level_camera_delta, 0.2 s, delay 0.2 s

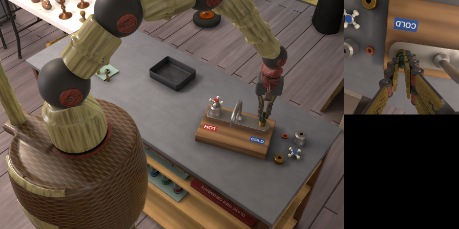R 311 1057 1008, 1 100 0, -98 1 19, 9. Base. Camera 1178, -3 72 69, 100 4 0

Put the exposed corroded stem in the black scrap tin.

R499493499501602501491 B500500500
